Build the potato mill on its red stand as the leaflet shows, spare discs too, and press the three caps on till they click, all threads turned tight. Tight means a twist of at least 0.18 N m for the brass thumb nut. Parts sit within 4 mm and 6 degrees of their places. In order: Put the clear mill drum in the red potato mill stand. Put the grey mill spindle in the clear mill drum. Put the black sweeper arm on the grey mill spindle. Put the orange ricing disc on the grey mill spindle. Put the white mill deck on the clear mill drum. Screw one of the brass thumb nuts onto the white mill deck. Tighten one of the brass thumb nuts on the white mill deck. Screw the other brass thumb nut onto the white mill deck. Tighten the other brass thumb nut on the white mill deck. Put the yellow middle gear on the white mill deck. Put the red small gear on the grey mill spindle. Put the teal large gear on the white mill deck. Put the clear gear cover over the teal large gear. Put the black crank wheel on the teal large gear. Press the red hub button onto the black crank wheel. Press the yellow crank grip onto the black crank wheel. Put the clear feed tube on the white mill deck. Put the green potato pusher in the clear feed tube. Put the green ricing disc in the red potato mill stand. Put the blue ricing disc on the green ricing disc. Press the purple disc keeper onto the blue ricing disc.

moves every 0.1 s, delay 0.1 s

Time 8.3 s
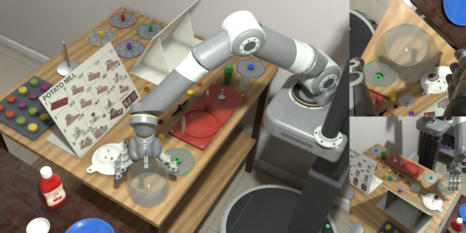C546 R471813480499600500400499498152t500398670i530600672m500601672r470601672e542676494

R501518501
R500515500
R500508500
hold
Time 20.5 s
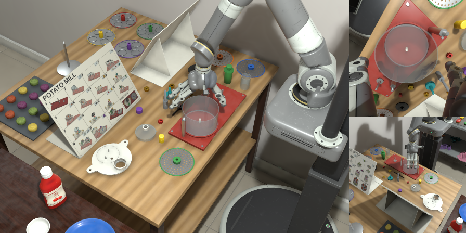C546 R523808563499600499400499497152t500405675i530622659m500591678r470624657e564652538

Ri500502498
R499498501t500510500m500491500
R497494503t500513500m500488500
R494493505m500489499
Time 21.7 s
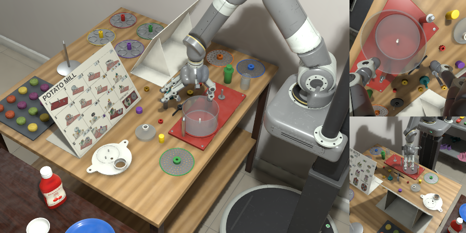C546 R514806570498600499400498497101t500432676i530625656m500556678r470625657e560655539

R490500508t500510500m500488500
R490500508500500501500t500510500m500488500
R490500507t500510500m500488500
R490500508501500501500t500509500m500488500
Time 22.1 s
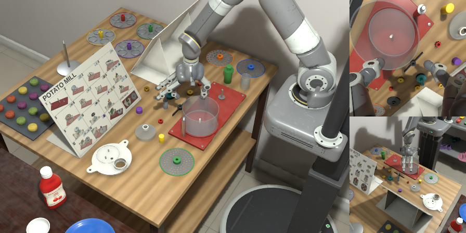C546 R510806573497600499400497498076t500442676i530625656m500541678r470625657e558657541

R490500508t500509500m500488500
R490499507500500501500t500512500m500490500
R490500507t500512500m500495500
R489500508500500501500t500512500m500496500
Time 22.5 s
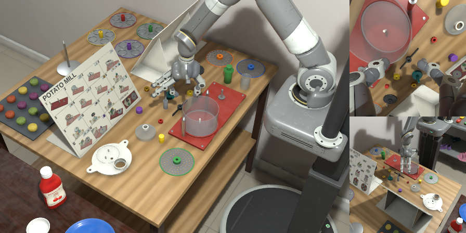C546 R505806577496600500400496497052t500453676i530625656m500528678r470625657e556659542

R490500508t500512500m500498500
R490500507t500512500
R490500507500500501500t500501500m500497500
R489500508t500504499i500496503m500491498r500498502
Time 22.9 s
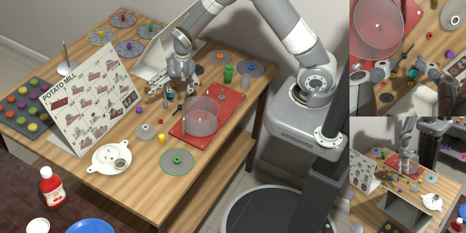C546 R500806580495600499400495497036t500467676i530625656m500526678r470625657e554661544

R490500508t500505500i500500501m500501500r500499500
R490500507500500501500t500507499i500498502m500495498r500499501
R490500507t500502500i500502499m500505501r500501499
R490499508t500502500r500504496
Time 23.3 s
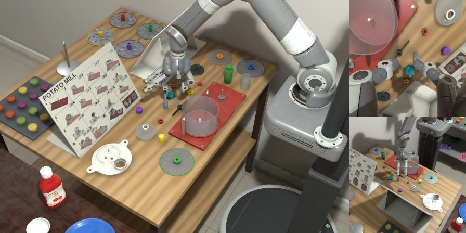C546 R496806584494600499400494497027t500471675i530623658m500521677r470622660e552663546

R490499508r500503497
R490500508500500501500r500503497
R490500508
R490500508
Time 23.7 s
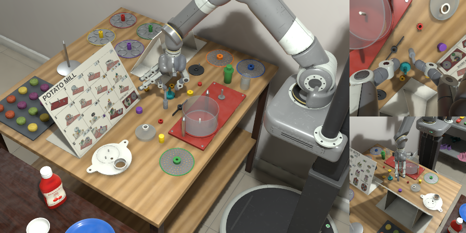C546 R491806587494600499400494497030t500472676i530625657m500525678r470622659e550666548

R490500507500500501500
R491502506
R493506505
R496506504
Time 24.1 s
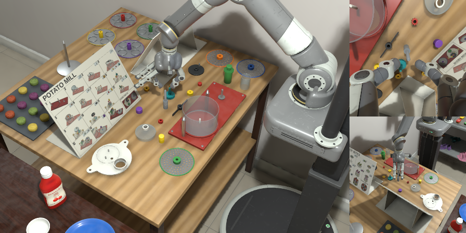C546 R487807590493600499400493497030t500472676i530625657m500526678r470622659e548669550

hold
R500500500
hold
hold
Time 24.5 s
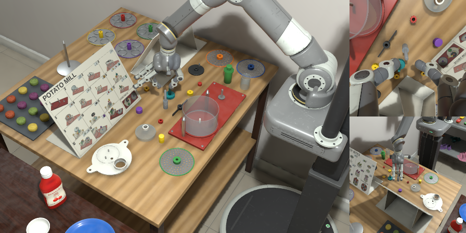C546 R486808591493600499400493497030t500472676i530625657m500526678r470622659e548669550

R500508500
R500515500
R500517500
R500516500
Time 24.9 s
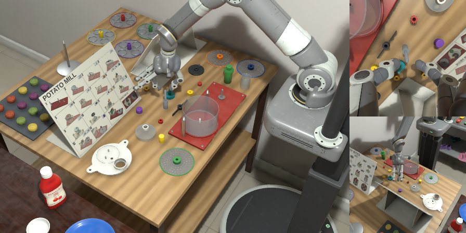C546 R486813591493600499400493497030t500472676i530625657m500526678r470622659e546672552

R500514500501500501500
R500512500
R500508499
hold
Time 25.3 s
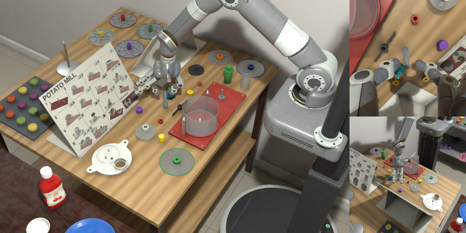C546 R486819591492600500400492497030t500472676i530625657m500526678r470622659e544675553

hold
hold
Rt500504500m500495500r500503498
hold
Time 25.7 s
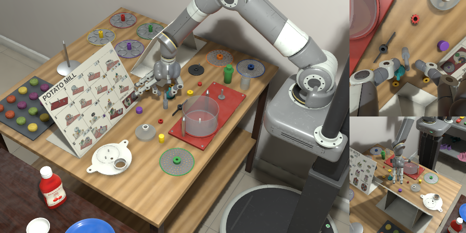C546 R486819591492600500400492497029t500473676i530625657m500525678r470623659e544675553

Rt500504500m500495500
Rt500504500m500495500
Rt500504500m500495500
Rt500504500m500495500
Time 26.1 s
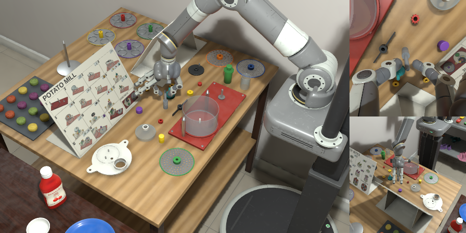C546 R486819591492600500400492497018t500478675i530625657m500518678r470624657e544675553

Rt500504500m500495500
Rt500504500m500495500
Rt500504501m500495500
Rt500504501m500495500
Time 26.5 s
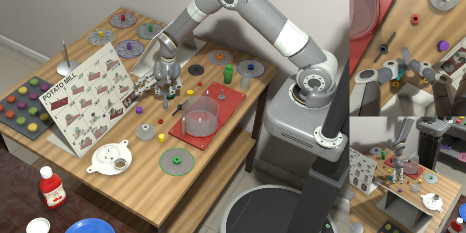C546 R486819591492600500400492497008t500482676i530625657m500513679r470625657e544675553

Rt500500499m500498499
Rt500503498i500498501m500493497r500498502
Rt500507496i500494505m500488494r500493506
Rt500509496i500493506m500486493r500493506
Ri500492506m500487494r500492506
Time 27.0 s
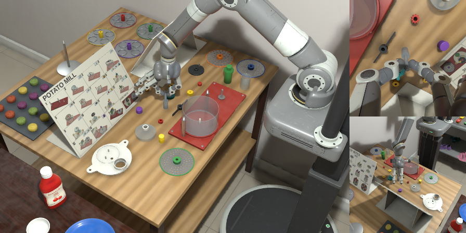C546 R486819591492600500400492497005t500483675i530620661m500511677r470619661e544675553

Ri500492506r500492506
R500497501i500492506r500492506
R500492501i500492505r500492505
R500489500i500492505r500492505
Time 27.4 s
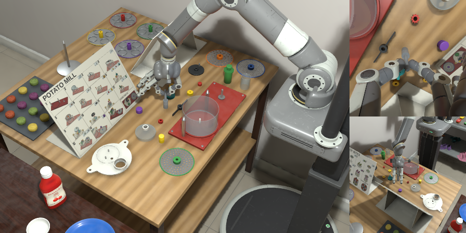C546 R486817591492600500400492497005t500483675i530610668m500511677r470610668e544674553

R501489499i500492505r500492505
R501492499i500492505r500492505
R500496500i500493504r500492504
hold
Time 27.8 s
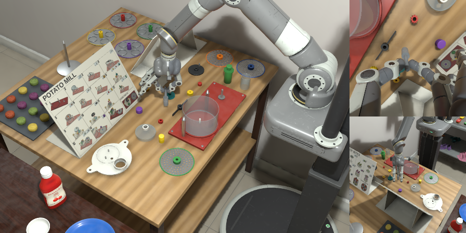C546 R486814591492600500400492497005t500483675i530601674m500511677r470600674e546672552

hold
Ri500498501r500496501
R500492500
R500479500
R503467498e513482488
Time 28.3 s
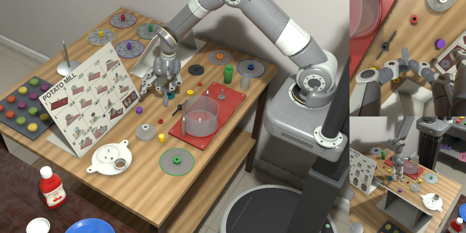C546 R486811591492600500400492497005t500483675i530598675m500511677r470594676e548669551

R509458493
R517458487
R527466480
R535476475
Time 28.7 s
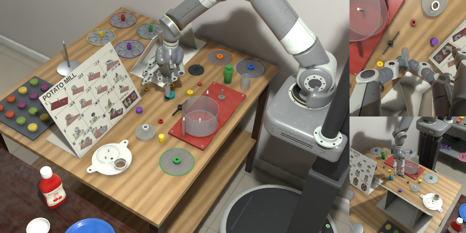C546 R492794587491600500400491497005t500483675i530598676m500511677r470594676e559657543

R539484471
R541489470
R541490470
R539495472
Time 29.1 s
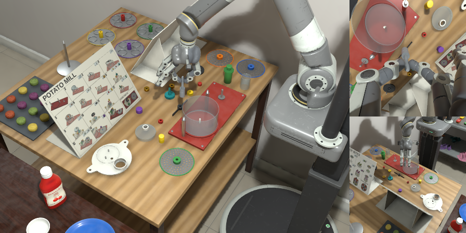C546 R509787574491600501400491497005t500483675i530598676m500511677r470594676e575646535

R535504474500500499500
R526515481
R514523489
R506527495
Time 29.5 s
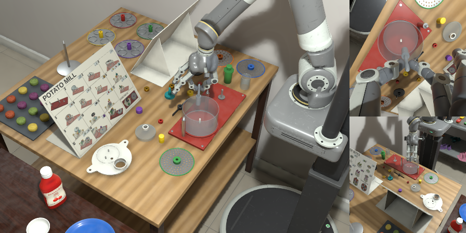C546 R522790563491600501400491497005t500483675i530598676m500511677r470594676e580644533

R502527498
R501524500
R501520500
R501517500
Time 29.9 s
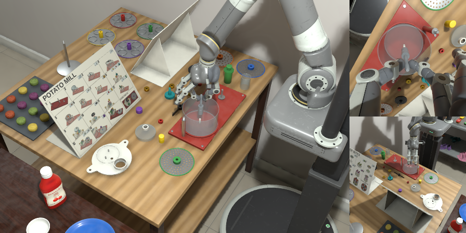C546 R523802563492600501400492497005t500483675i530598676m500511677r470594676e571648537

R500512500
R500507500
hold
hold
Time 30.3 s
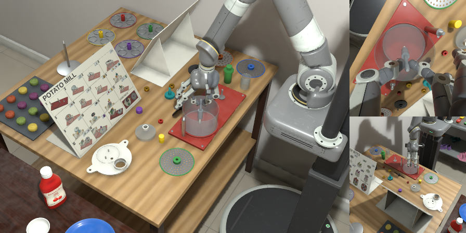C546 R523807563492600501400492497005t500483675i530598676m500511677r470594676e568650538

hold
R500503500
R500506501
R500507501
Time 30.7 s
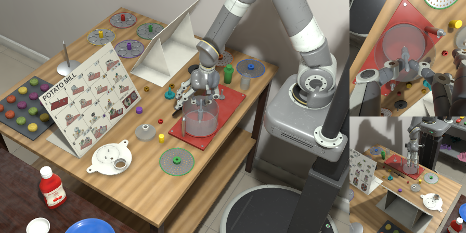C546 R523808562492600501400492497005t500483675i530598676m500511677r470594676e567651539

R500506500
hold
hold
R500500500
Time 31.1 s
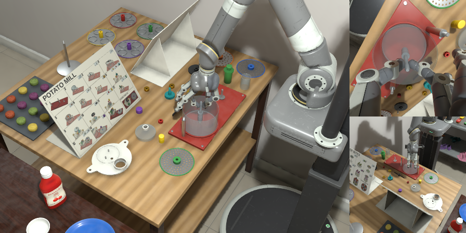C546 R523809563492600501400492497005t500483675i530598676m500511677r470594676e566652540

hold
R500501500
R500505500
R500509500
R500511500
